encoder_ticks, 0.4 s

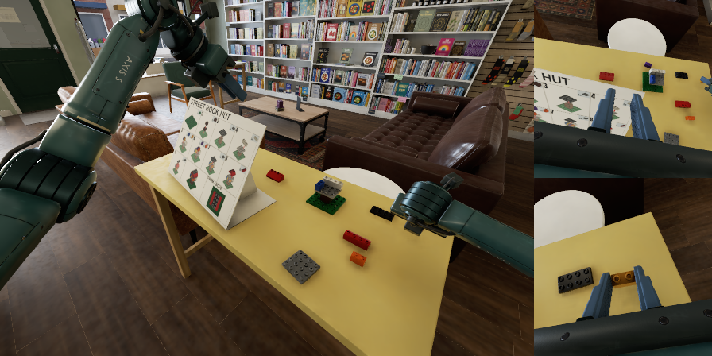R joints 52 56 -56 109 -155 96 85, 529 -377 55, 50 -50 -71, -70 -71 1, 30. L joints 87 16 -36 67 -114 91 -7, 640 85 341, 50 -50 -71, -72 -70 -1, 22. Torso joints 264. Base. Camera 118 2 452, 84 2 -55, 3 -100 0
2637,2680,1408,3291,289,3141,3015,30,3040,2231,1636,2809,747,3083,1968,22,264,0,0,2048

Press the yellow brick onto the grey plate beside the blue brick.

2668,2697,1422,3315,349,3039,2871,0,3040,2231,1636,2809,747,3083,1968,22,264,0,0,2048
